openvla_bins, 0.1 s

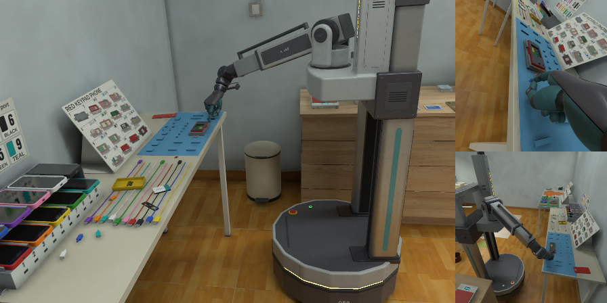R -61 -173 1939, 4 92 39, -64 32 -69, 0, tips 33 78 94, 29 110 115, 5 29 74, -8 26 68, -19 29 64. Base. Camera 1405, -7 -91 -40

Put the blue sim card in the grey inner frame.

130 128 127 127 114 122 0 128 128 128 128 128 128 128 128 128 128 128 128 128 128 128 128 128 128
